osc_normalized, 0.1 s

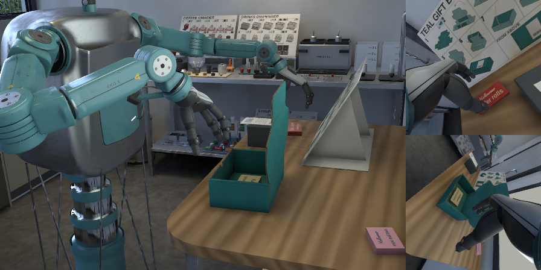R 479 -202 204, 33 -7 -94, 20 98 0, 92, tips 15 -7 125, 21 100 126, 4 100 125. L 533 541 104, 0 0 -100, -99 -14 0, 70, tips 15 -4 124, 21 -89 125, 4 -89 125. Base. Camera 830 -1115 539, -35 88 -31, 93 36 -5

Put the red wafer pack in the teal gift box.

[0.000, 0.000, 0.000, 0.000, 0.000, 0.000, -0.91, 0.000, 0.000, 0.000, 0.000, 0.000, 0.000, 0.000, 0.000, 0.000, -0.001, 0.010, -0.001, -0.003, 0.001, 0.005, -0.47, 0.000, 0.000, 0.000, 0.000, 0.000, 0.000, 0.000, 0.000, 0.000, 0.000, 0.000, 0.000]
